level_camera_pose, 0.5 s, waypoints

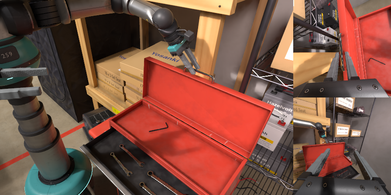R -247 232 384, 97 7 23, 24 -2 -97, 80. L 183 370 689, 57 82 -3, -63 42 -65, 18. Camera 1376, -1 59 81, 100 1 0
R438558346597507523524498403080 L546593422557582497437542435018

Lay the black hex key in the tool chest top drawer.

L542589422557582497436542436022
